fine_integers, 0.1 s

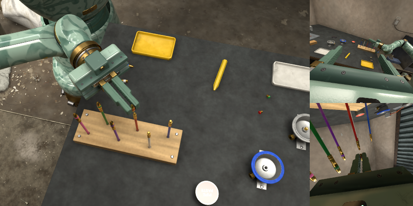R 671 -151 150, 100 6 1, -6 100 1, 7. L 455 259 241, 67 -74 -10, -74 -67 6, 110. Camera 861 -238 627, -32 24 -92, 60 80 0
67053,-15138,15046,-342,15650,551,706,45510,25877,24064,18321,-7448,16106,11000

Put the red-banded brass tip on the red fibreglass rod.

67100,-15123,14948,-348,15611,522,523,45479,25896,24066,18315,-7447,16113,11000
